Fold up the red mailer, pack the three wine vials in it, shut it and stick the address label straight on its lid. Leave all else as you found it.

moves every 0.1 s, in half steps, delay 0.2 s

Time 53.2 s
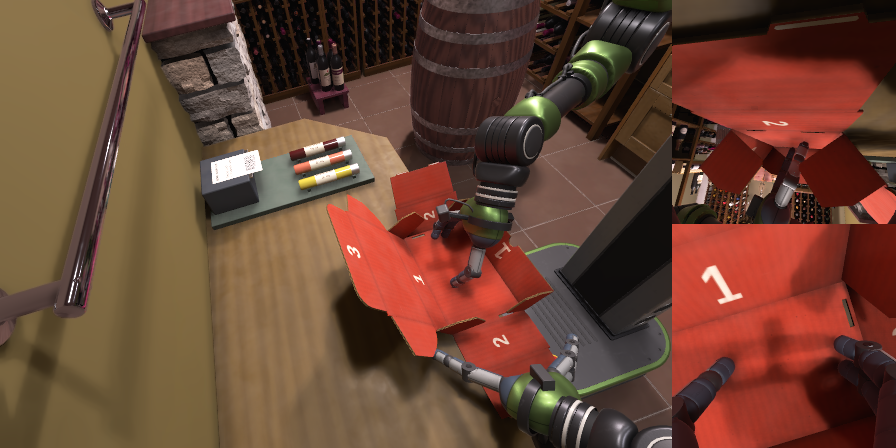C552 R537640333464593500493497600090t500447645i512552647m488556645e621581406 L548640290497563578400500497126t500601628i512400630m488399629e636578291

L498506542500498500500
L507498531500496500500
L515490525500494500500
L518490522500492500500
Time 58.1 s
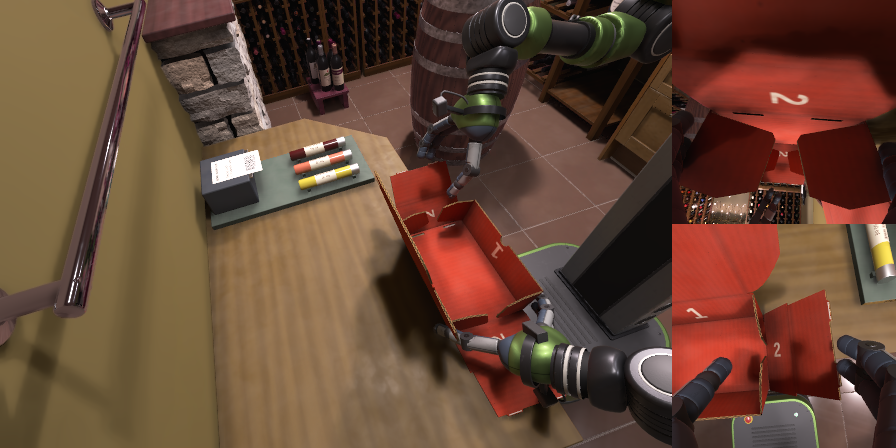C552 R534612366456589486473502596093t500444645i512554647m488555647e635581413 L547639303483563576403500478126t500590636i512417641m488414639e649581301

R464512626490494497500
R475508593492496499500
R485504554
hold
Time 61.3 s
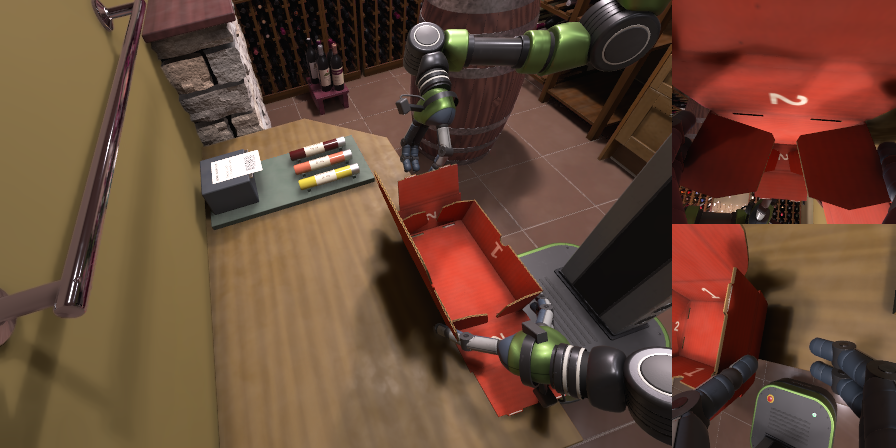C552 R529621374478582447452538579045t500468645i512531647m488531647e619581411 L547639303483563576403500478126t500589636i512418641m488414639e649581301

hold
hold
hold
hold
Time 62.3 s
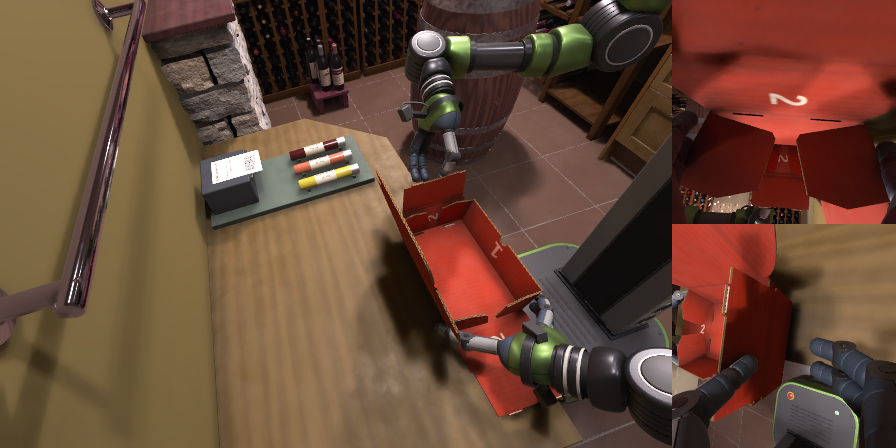C552 R532620367483579442456547576045t500468645i512531647m488531647e620581411 L547639303483563576403500478126t500587638i512421643m488416640e649581301

R503500490 Lt500480508i500520505m500523508
R505500489500500498500 Lt500480507i500522504m500522506
R505500489 Lt500484506i500518503m500515504
R507500485500500498500 Lt500487504i500514502m500512503
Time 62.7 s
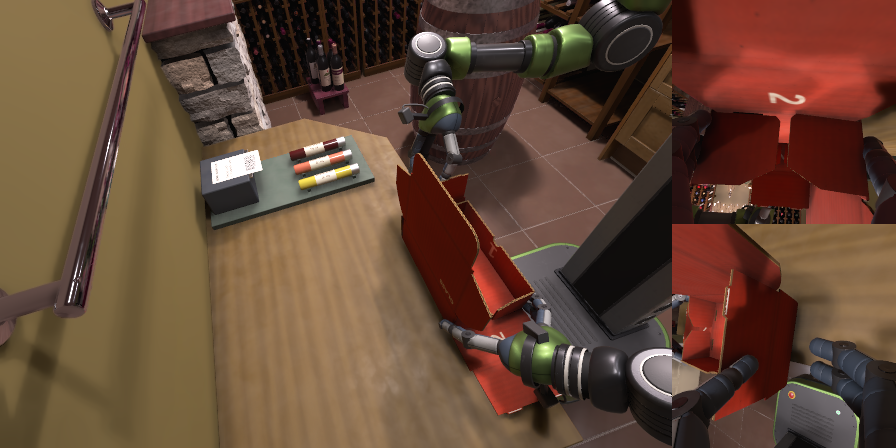C552 R532620366484579441455547576045t500468645i512531647m488531647e619581411 L547638302482563576403500478126t500576644i512430647m488427645e649581301

R508502479498500496500t500499501 Lt500489504i500511502m500510503
R509502471499502494500t500498501 Lt500491503i500510502m500508502
R512504463499504494500 Lt500492503i500508502m500507502
R512508457497504494500 Lt500493503i500507502m500506502
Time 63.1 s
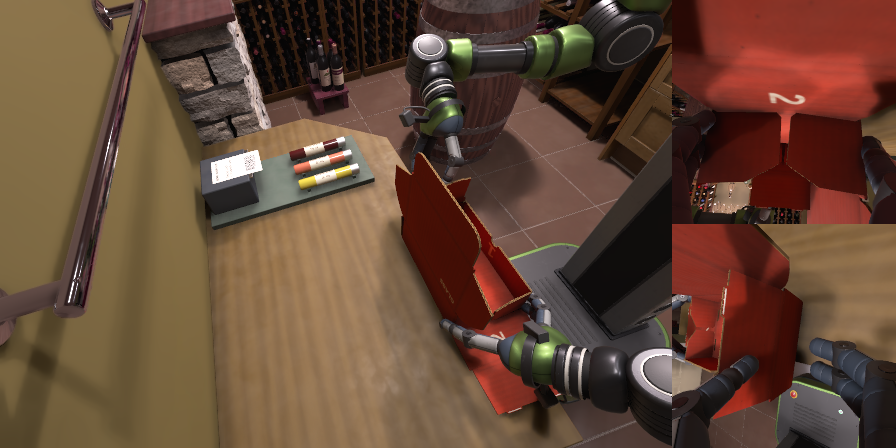C552 R533620364485579441456548576045t500469645i512531647m488531647e620581410 L547638302482563576403500478126t500576644i512432647m488428646e649581301

R510512457t500497500 Lt500494503i500505502m500505502
R507510467 Lt500495503i500504501
R504506479498500498500t500496500
Rt500496501 Lt500492503i500508502m500507502
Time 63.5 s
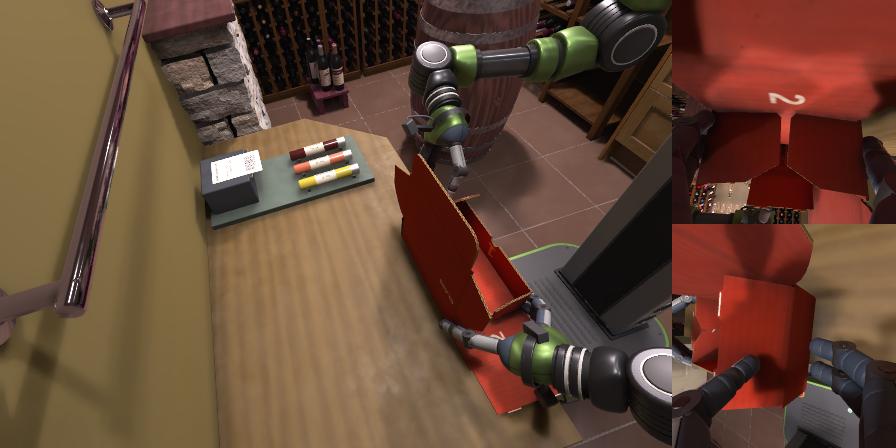C552 R534621358487579441459550576044t500470646i512531647m488531647e620581410 L547638302482563576403500478126t500577644i512432647m488427645e649581301

Rt500496501 Lt500488504i500513503m500510503
Lt500482506i500519504m500515504
hold
L502498500500500500500t500486504i500516503m500512503
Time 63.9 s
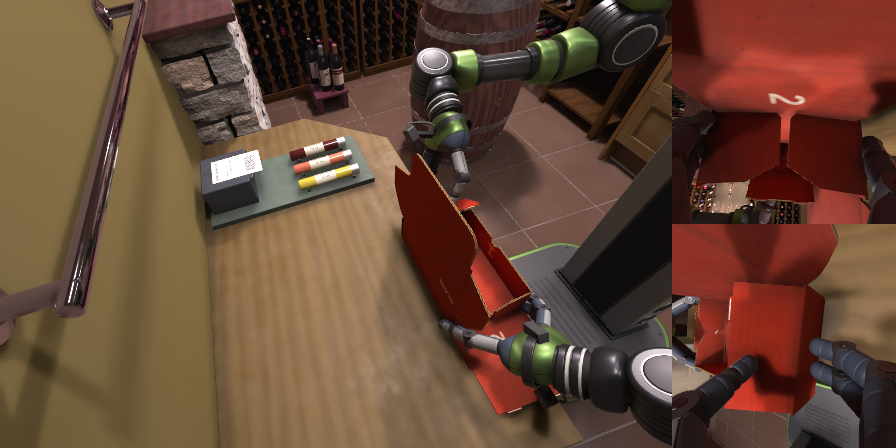C552 R534622355487579440459551576046t500468646i512531647m488531647e620581410 L547638302482563576403499477126t500577644i512432647m488427645e649581301

Rt500498500 Li500516503
Li500517503
Lm500511503
Lt500488504i500514503m500509503
R502502498t500499500 Lt500495502i500506501m500504501
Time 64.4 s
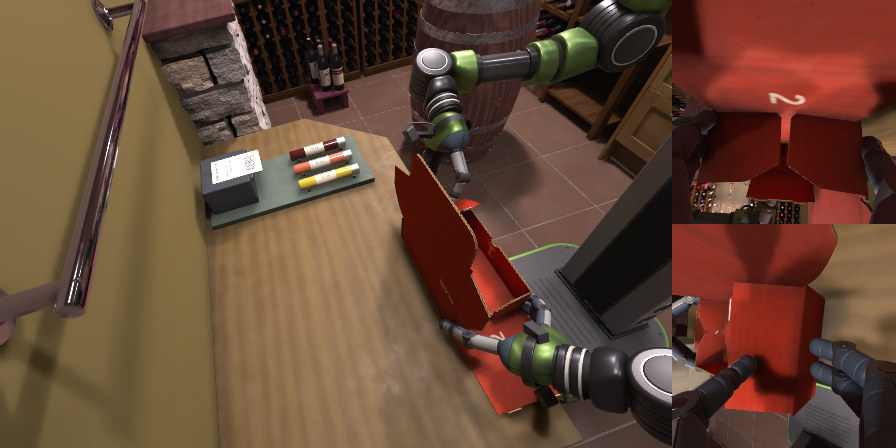C552 R534622355487579440459551576047t500467646i512531647m488531647e620581410 L547638302483563576403500478126t500576644i512433647m488428645e649581301

R501508494 L500500502t500501500i500499500m500499500
R505514491 Lt500502500i500498500m500498500
R509518491t500500499 Lt500503499i500497500m500497500
R515520490t500501500 Lt500503499i500497501m500497500
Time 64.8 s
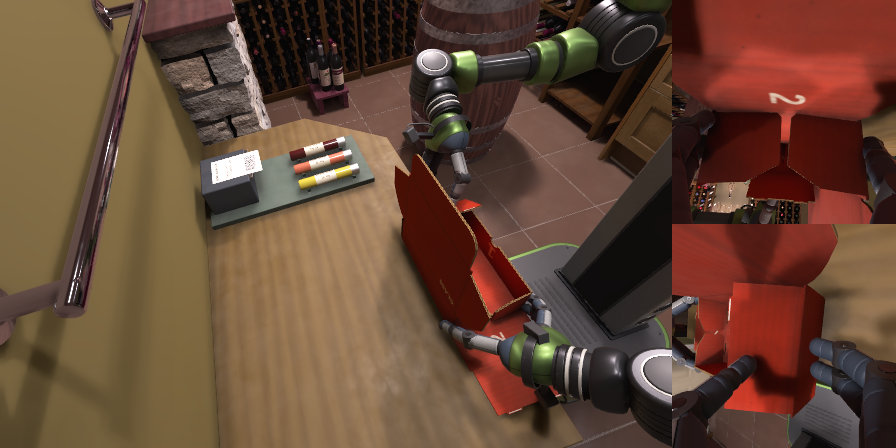C552 R534622355487579440459551576047t500466646i512531647m488531647e620581410 L547638302482563576403500478126t500578643i512431647m488426645e649581301

R519522492 Lt500508495i500487495m500492496
R519524492504502502500 Li500487494m500493496
R517526492508504503500 Lt500503498i500492496
R513526491515506505500 Lt500498501m500499499
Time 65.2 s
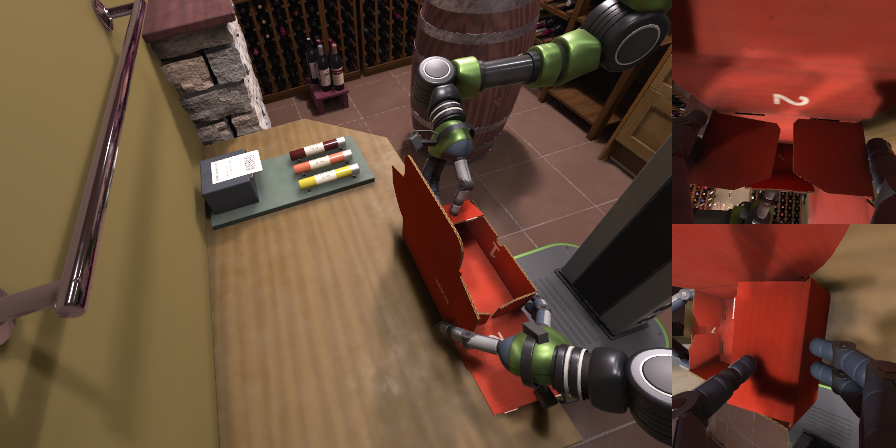C552 R536625353487579440460551576047t500467645i512531647m488531647e621581410 L547638302482563576403500478126t500584640i512423645m488419643e649581301

R507526491521508508500t500502500 Lm500502501
R503524492525508508500
R503522492527508507500
R501518494521508506500t500502500
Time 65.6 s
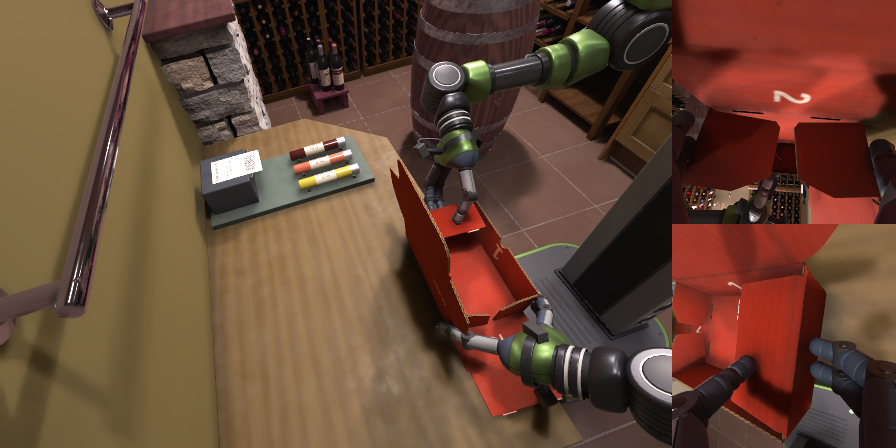C552 R538629352484583447461544581047t500467646i512531647m488531647e624581410 L547638302482563576403500478126t500584640i512418642m488417641e649581301

hold
Lt500499501
hold
hold
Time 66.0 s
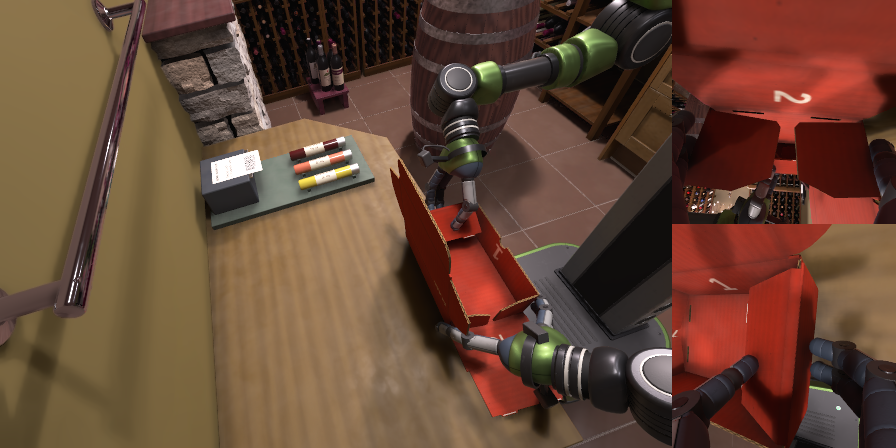C552 R538632351480587456463535586045t500469645i512531647m488531647e626581411 L547638302482563576403500478126t500584640i512418642m488418642e649581301

hold
R504506500508506503500i500497500m500497500
R508512499515510505500i500495500m500495500
R512518499519514506500i500494500m500495500
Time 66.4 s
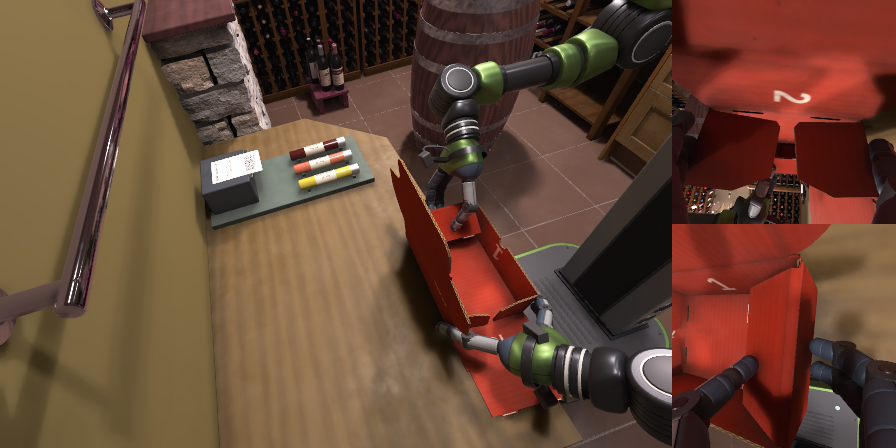C552 R538632351479588456463534586045t500469645i512531647m488531647e627581411 L547638302482563576403500477126t500584641i512418642m488418642e649581301

R514520499521516506500i500494500m500495500
R510520499523514506500t500503500i500498500m500498500 Lt500499500
R506518499525512506500t500506499i500497499m500497499
R502518502525512506500t500507499i500496499m500496499
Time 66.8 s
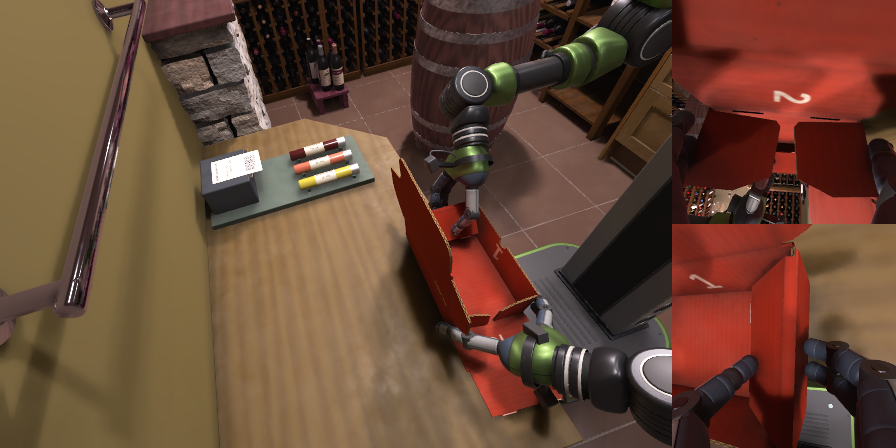C552 R539635351474591467469525592039t500469645i512525647m488525647e630581412 L547638302482563576403500477126t500583641i512418642m488418642e649581301

R500516502525510506500i500495499
Rt500504499i500495499m500496499
R500506500510504503500t500505499i500495499m500495499 Lt500499501
Rt500505499i500495499m500495499
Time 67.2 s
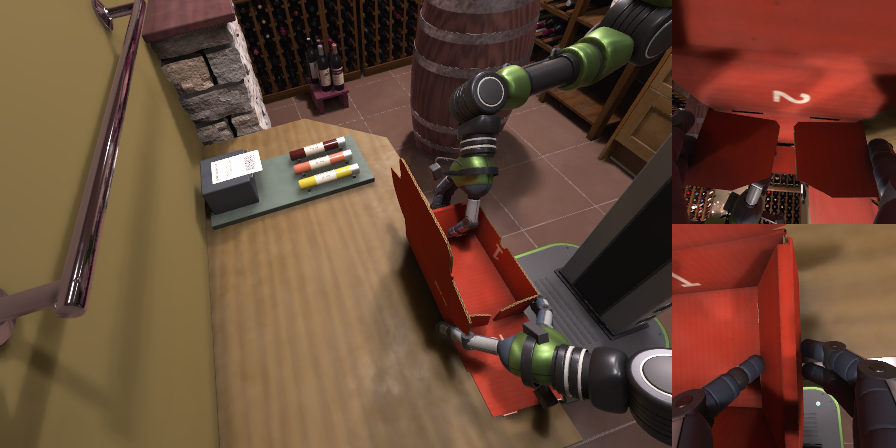C552 R539637352470593481474511596030t500475644i512522646m488522646e631581413 L547638302482563576403500478126t500583641i512418642m488418642e649581301

Rt500505499i500494499m500495499
Rt500505499i500493498m500494499
Rt500506499i500493498m500493499
R502500500t500507498i500492498
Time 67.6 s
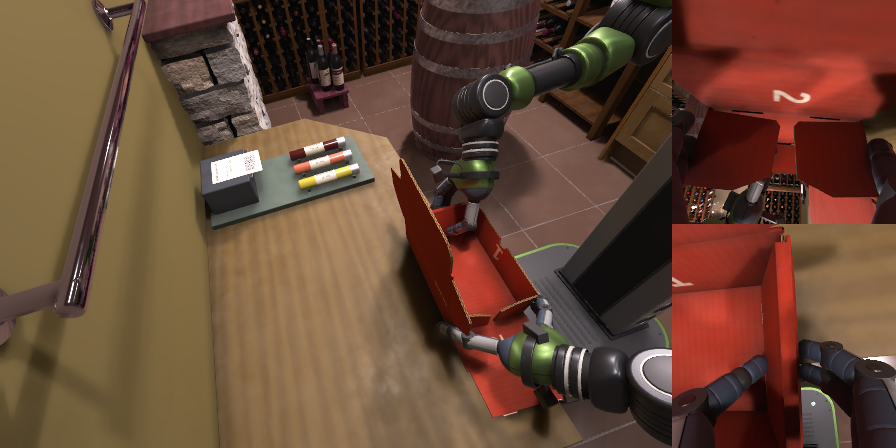C552 R539638352469594484475508596024t500478644i512519646m488520645e631581413 L547638302482563576403500477126t500583641i512418642m488417642e649581301

Rt500506499i500494499 Li500504502
Rt500502500i500497500m500497499 Lt500494503i500505503m500503502
Rt500499501i500499500m500499500 Lt500487505i500510504m500509504
Rt500497501 Lt500481507i500514505m500514506
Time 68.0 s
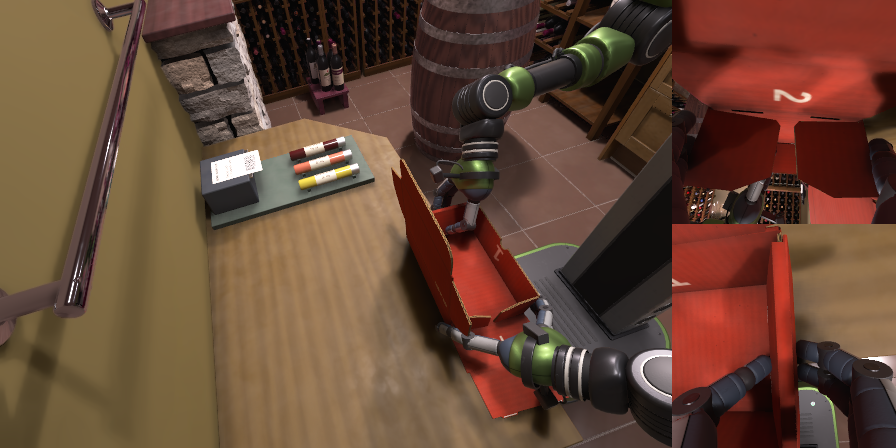C552 R539638352469594484475508596018t500482643i512517645m488517645e631581413 L547638302482563576403500477126t500583641i512419643m488417641e649581301

Rt500497501i500500501m500499500 Lm500515506
Rt500497501m500499500 Lt500480507i500516506m500517507
Ri500500501m500499500 Lt500485505i500514504m500512505
Rm500500501 Lt500489504i500511503m500508504
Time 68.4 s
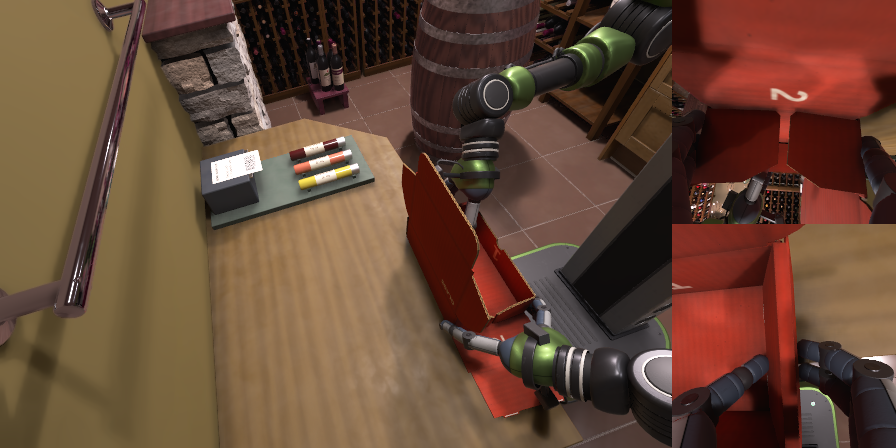C552 R539638352469594484475508596024t500478645i512519646m488519646e631581413 L547638302482563576403499477126t500575644i512426646m488425645e649581301

Rt500499500 Lt500491503i500509503m500506503
Ri500499499 Lt500492502i500508502m500505502
Lt500493502m500505502
Rm500499499 Lt500494502i500507502
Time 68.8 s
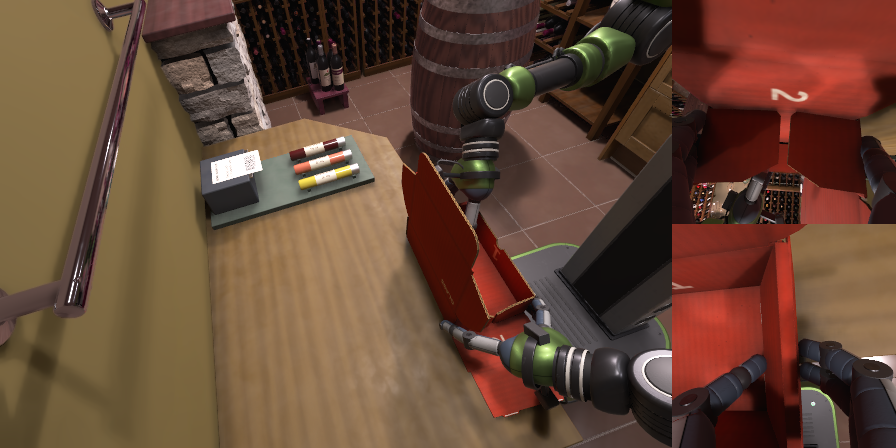C552 R539638352469594484475508596027t500476645i512520647m488520647e631581413 L547638302482563576403500477126t500576644i512426646m488424645e649581301

Rt500501500i500498500m500498499 Lt500495503i500506502m500504502
R500500502496498500500t500511497i500491498m500491497 Li500505502
R500500504494498499500t500522492i500482494m500483494 Lt500495502
R501500506490496497500t500523490i500481492m500481492
R500498504488496497500t500518492i500479492m500480492
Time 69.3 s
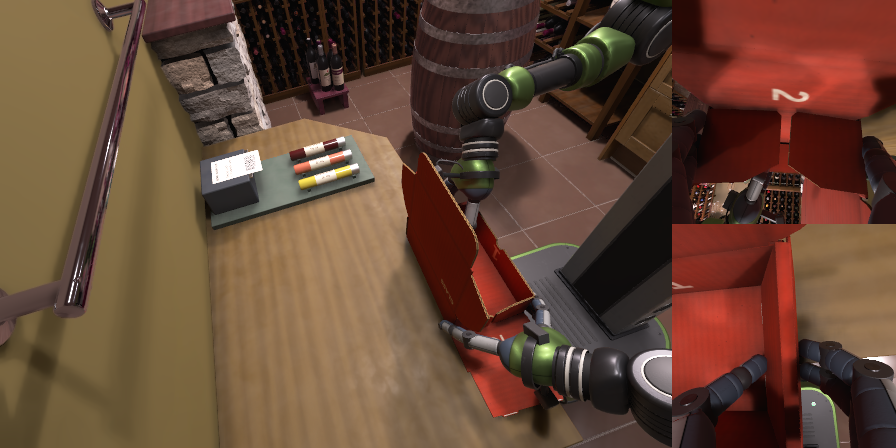C552 R539638352469593483475509596022t500480644i512519646m488519646e631581413 L547638302482563576403500477126t500577644i512426646m488423645e649581301

R500496504486496497500i500480492m500480492
R502496504486494497500t500511496i500481493 Li500504501
R502496504486494497500t500512495m500482493
R500496504486494497500t500514493i500482492m500482492
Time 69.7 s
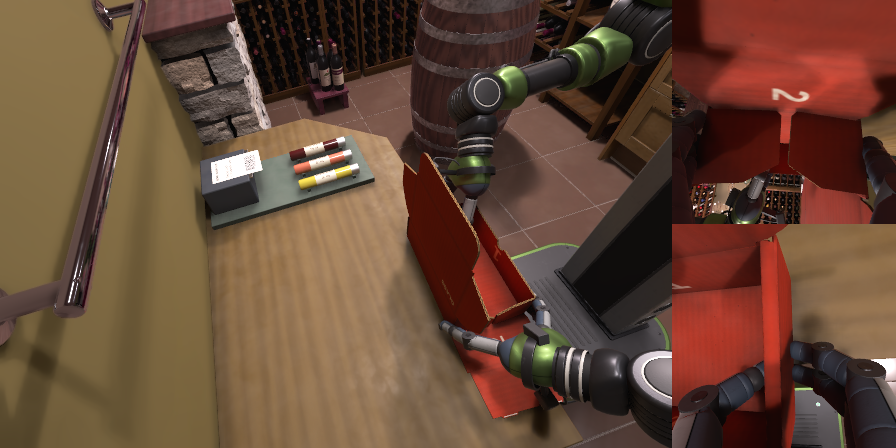C552 R539638353470593477473515595004t500490641i512512644m488512644e631581413 L547638302482563576403500478126t500577644i512426646m488423645e649581301

R500496504486494497500t500517492i500481492m500481492
R498496504486494497500t500518491i500480491m500480491
R500496504486496497500
R500496504486496497500t500520489m500480490
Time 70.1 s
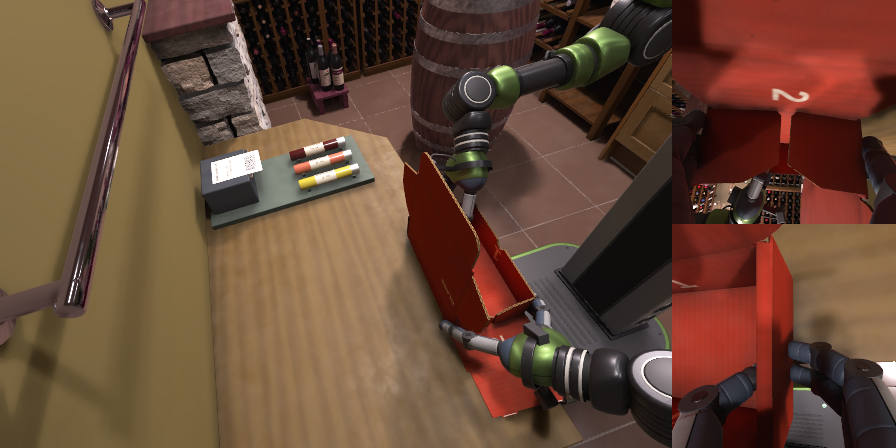C552 R539638354473591470470522593004t500489642i512511645m488510644e631581412 L547638302482563576403500478126t500577644i512426645m488423645e649581301

R501496506488496497500
R499496506488494497500t500522488i500479490m500479490
R500496504490496497500t500521489i500480491m500480490
Rt500516492i500485494m500485493
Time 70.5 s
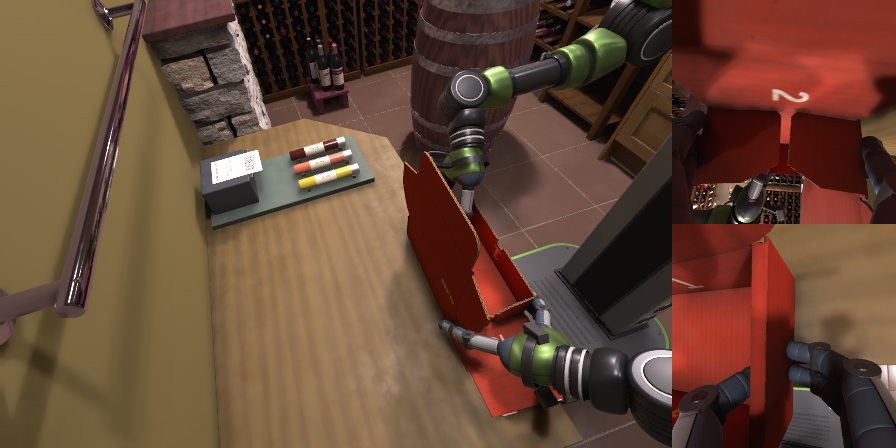C552 R539638354475590463469528591004t500488643i512510644m488510644e631581412 L547638302482563576403500478126t500576644i512426645m488423645e649581301

Rt500515493i500487495m500487494
hold
hold
R500500500502500502500t500513494i500490496m500489495 L502502502t500497501i500503501m500503501
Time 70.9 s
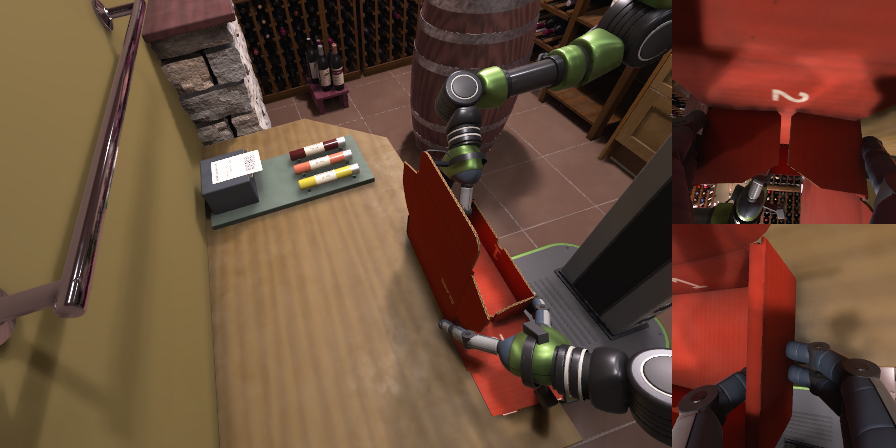C552 R539638355476589460468532589005t500487643i512509645m488509644e630581411 L547638302482563576403500478126t500576644i512426645m488423645e649581301

R500500500506502501500t500509496i500493497m500492496 L502504502t500499500i500501500m500501500
R502500500510504503500t500507498i500494498m500494498 L504504502t500501500i500499500m500499499
R502500500512504503500t500505499i500496499m500495499 Lt500502500i500497500m500497499
R502500500512504503500t500504499i500497499m500496499 Lt500503499i500496499m500496498
R502500500512504503500i500496499m500495498 L504500496t500506497i500493497m500494496
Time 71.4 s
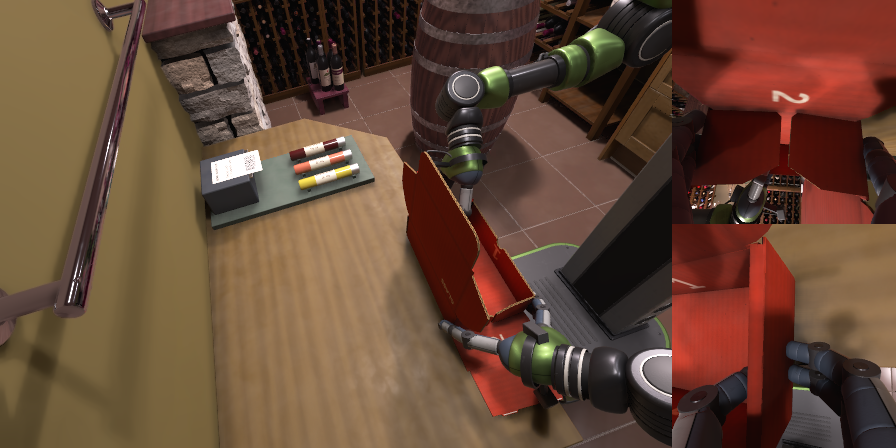C552 R538638355475589463469529590006t500486644i512510645m488510644e630581412 L547638302482563576403500478126t500578643i512425645m488422644e649581301

R502500500t500504499m500495498 L508496477t500510494i500490494m500490493
R502500500506502501500i500496499 L511492453t500507496i500492495m500494496
Rt500503499i500497499 L515488434m500498499
Rm500496499 L517488430i500499499
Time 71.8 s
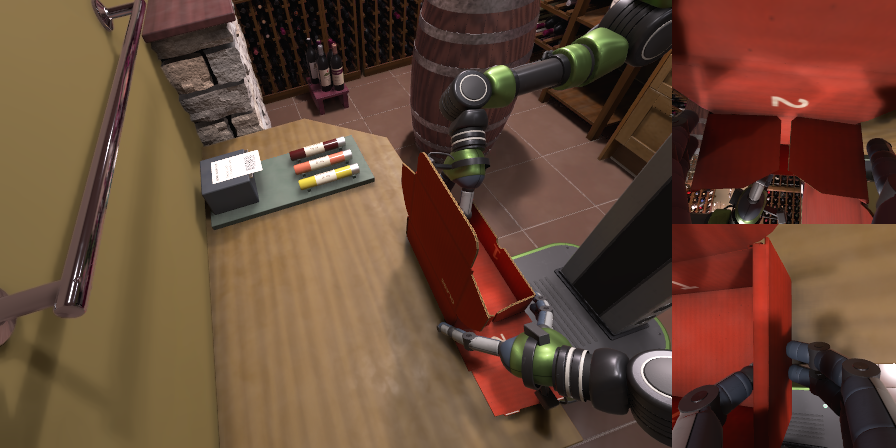C552 R538638355473591469470522593007t500486644i512510645m488510645e631581412 L548639301482563576403500478126t500584640i512418642m488416641e649581301

L515492446
Lt500499500
hold
L504498498
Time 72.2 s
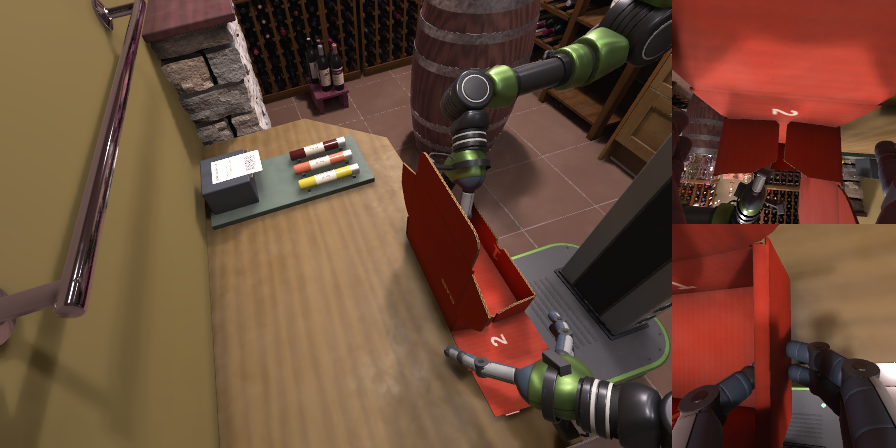C552 R538638354473592471471521593007t500486644i512510645m488510645e631581412 L550637291482563576403499477126t500588638i512414640m488414639e647581299

hold
hold
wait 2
L502498502
hold
